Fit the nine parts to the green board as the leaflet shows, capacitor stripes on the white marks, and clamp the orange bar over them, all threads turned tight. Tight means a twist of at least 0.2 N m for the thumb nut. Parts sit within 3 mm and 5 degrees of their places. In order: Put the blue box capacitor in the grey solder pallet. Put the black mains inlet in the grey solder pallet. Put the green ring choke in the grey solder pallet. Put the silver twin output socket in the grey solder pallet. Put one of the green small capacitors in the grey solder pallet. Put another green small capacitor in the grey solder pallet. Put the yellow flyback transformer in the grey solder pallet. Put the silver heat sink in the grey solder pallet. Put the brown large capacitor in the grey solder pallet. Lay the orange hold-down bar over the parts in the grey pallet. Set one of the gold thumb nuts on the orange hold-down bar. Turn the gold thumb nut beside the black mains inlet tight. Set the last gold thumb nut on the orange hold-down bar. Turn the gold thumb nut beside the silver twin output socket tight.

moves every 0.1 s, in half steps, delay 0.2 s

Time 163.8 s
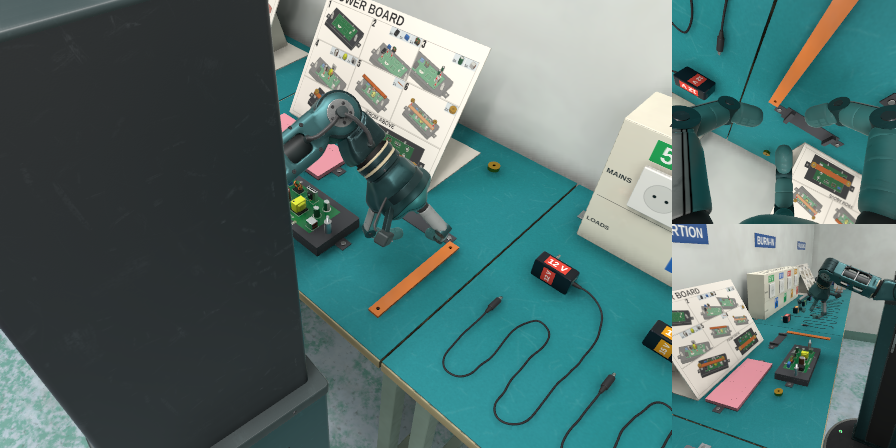C545 R532663404539591515434516574044t500469637i527515636m474515636e447620367

R507536506469502546500
R507518506470504549500
R504504505480502534500
hold
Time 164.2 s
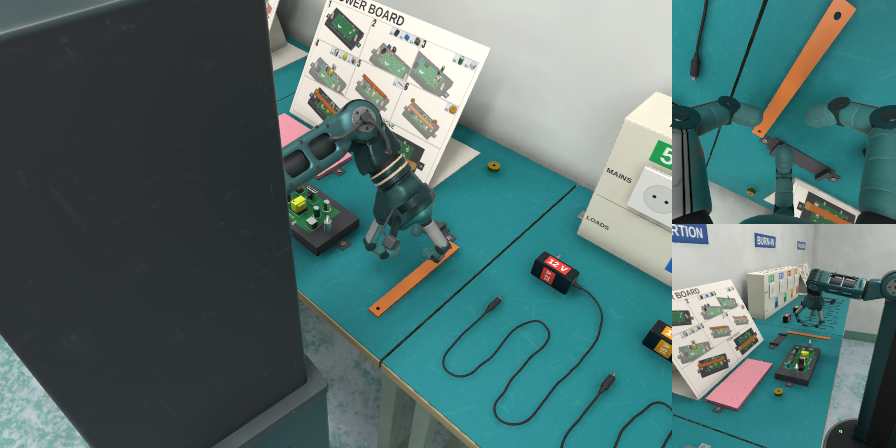C545 R532672404513599496432512572044t500469637i527515636m474515636e461615378

hold
hold
R499498498
hold
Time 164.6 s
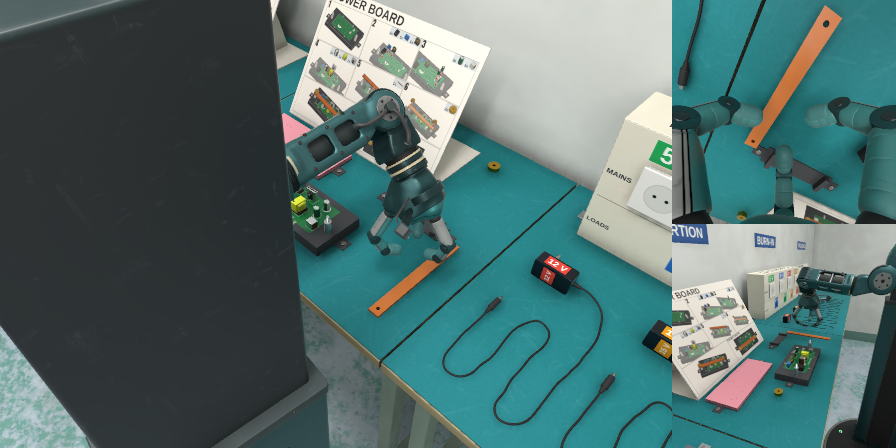C545 R532672404508599492431511572044t500469637i527515636m474515636e464613380

R504522500
R507556501501502502500
R506572499
R502566499500500500500
